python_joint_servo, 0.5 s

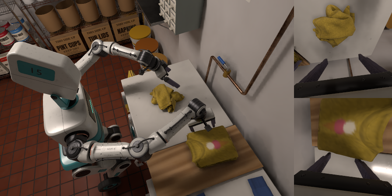R joints 103 30 -94 44 89 -86 -65, 680 -333 35, 26 -5 -97, -95 18 -26, 100. L joints 122 1 -107 59 98 -72 54, 652 -17 149, 57 -4 -82, 8 100 0, 128. Torso joints 212. Base. Camera 333 -638 947, 13 57 -82, 92 -37 -11
right.servo_j([1.791, 0.515, -1.640, 0.773, 1.562, -1.497, -1.128])
right.gripper.move(0.100)
left.servo_j([2.124, 0.019, -1.868, 1.034, 1.702, -1.249, 0.939])
left.gripper.move(0.128)
torso.move(0.212)
base.move(0.000, 0.000, 0.000)

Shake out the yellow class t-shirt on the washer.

right.servo_j([1.779, 0.533, -1.617, 0.687, 1.564, -1.488, -1.298])
left.servo_j([2.123, 0.018, -1.868, 1.033, 1.702, -1.248, 0.938])
